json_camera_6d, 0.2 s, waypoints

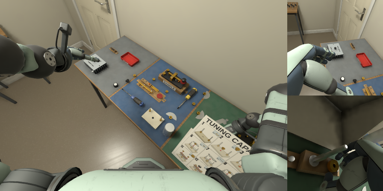R 415 237 709, 1 52 85, -96 24 -14, 19, tips 14 17 91, 14 61 91, 6 36 63, -9 34 56. L -197 -142 458, 58 -10 81, 76 43 -49, 81, tips 13 10 103, 18 -89 104, 3 -89 105, -11 -90 102. Base. Head 0 58. Camera 747, 0 -53 -85
{"right": {"position": [0.415, 0.237, 0.709], "rotation": [0.272, 0.820, -0.504, -0.962, 0.235, -0.137], "gripper": 0.019, "thumb": [0.014, 0.017, 0.091], "index": [0.014, 0.061, 0.091], "middle": [0.006, 0.036, 0.063], "ring": [-0.009, 0.034, 0.056]}, "left": {"position": [-0.197, -0.142, 0.458], "rotation": [0.295, -0.898, -0.326, 0.758, 0.427, -0.492], "gripper": 0.081, "thumb": [0.013, 0.010, 0.103], "index": [0.018, -0.089, 0.104], "middle": [0.003, -0.089, 0.105], "ring": [-0.011, -0.090, 0.102]}, "base": [0.000, 0.000, 0.000], "head": [0.001, 1.013]}

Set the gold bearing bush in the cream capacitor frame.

{"right": {"position": [0.415, 0.237, 0.709], "rotation": [0.272, 0.820, -0.503, -0.962, 0.235, -0.137], "gripper": 0.018, "thumb": [0.014, 0.019, 0.091], "index": [0.014, 0.061, 0.091], "middle": [0.006, 0.036, 0.062], "ring": [-0.009, 0.033, 0.056]}, "left": {"position": [-0.197, -0.142, 0.458], "rotation": [0.295, -0.899, -0.325, 0.758, 0.427, -0.493], "gripper": 0.081, "thumb": [0.013, 0.010, 0.103], "index": [0.018, -0.089, 0.104], "middle": [0.003, -0.089, 0.105], "ring": [-0.011, -0.090, 0.102]}, "base": [0.000, 0.000, 0.000], "head": [-0.002, 1.011]}
